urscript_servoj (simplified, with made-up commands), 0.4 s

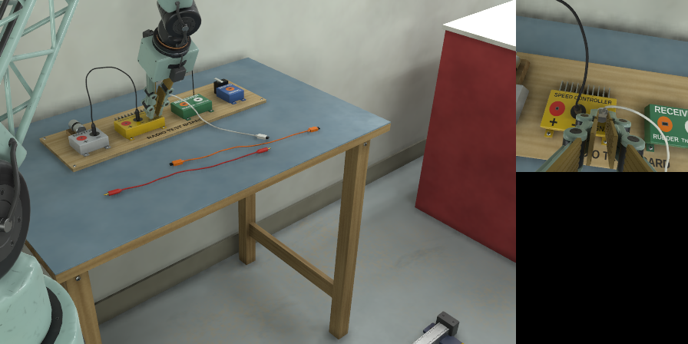R joints -38 53 96 61 25 -107, 680 669 68, 1 47 -88, 100 0 1, 13. Torso joints 222. Camera -51 -632 783, 55 65 -53, 77 -64 0
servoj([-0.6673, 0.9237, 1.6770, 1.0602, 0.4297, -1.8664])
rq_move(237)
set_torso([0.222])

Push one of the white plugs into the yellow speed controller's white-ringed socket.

servoj([-0.6754, 0.9212, 1.6685, 0.9833, 0.4223, -1.7774])
rq_move(215)
